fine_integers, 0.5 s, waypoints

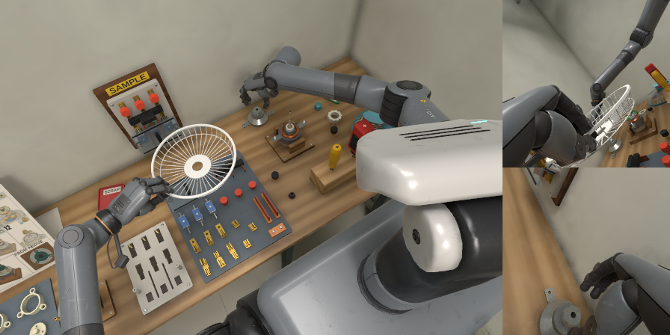R 723 -184 94, -1 0 -100, 82 57 -1, 52, tips 17 13 123, 27 81 125, 6 81 125, -13 41 67. L 491 210 229, 24 -64 -73, -25 68 -69, 0, tips 17 -42 123, 24 -54 124, 6 -51 124, -14 -43 57. Base. Camera 58 140 928, 47 -18 -87, -50 -86 -9
72343,-18437,9419,-14496,-27759,126,5175,1674,1280,12323,2667,8119,12489,560,8093,12470,-1313,4051,6668,49112,21011,22925,-4899,27590,-10944,0,1707,-4235,12269,2409,-5363,12382,560,-5108,12445,-1358,-4313,5664,0,0,0

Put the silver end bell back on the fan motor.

72589,-18317,8082,-14703,-27817,102,4805,1674,1580,12323,2667,7818,12489,560,7793,12470,-1323,4060,6618,49040,20937,23014,-4880,27561,-10992,57,2652,-8829,9071,2111,-2181,10200,660,-2402,10438,-1350,-4322,5666,0,-1,-5
